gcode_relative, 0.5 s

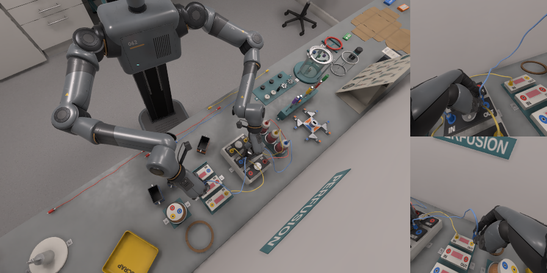R 709 -51 1036, -5 36 -93, 99 16 1, 0, tips 16 42 122, 25 61 126, 6 46 120, -14 43 56. L 673 199 912, 7 -44 -90, -98 -18 1, 0, tips 15 -45 122, 25 -64 128, 6 -34 114, -14 -43 56. Base. Camera 809 -139 1780, -33 23 -92, 46 89 6

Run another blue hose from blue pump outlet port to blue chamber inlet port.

T1 M100 (thumb) 0.3 -0.3 1.2
T2 G91 G1 X-0.8 Y-6.4 Z-15.1 A-0.9 B-0.3 C-0.5 S0.0
